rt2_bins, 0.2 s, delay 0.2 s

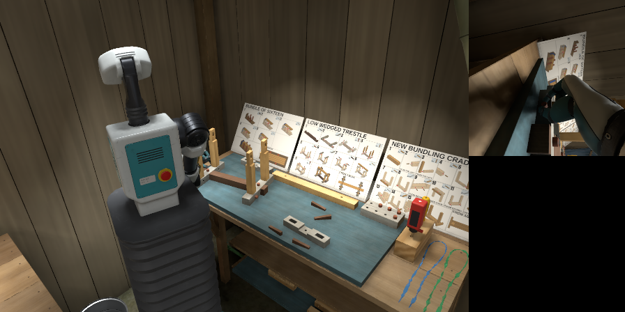R 451 -392 48, -49 -52 -70, 51 -82 26, 3, tips 17 34 124, 16 59 125, 7 45 63, -10 43 56, -22 41 52. Base. Camera -1085 157 960, 81 -36 -47, -44 -89 -7

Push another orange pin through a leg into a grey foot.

0 128 128 128 128 128 128 255 128 129 128 128 127 128 128 128 128 128 128 128 128 128 128 128 128 128
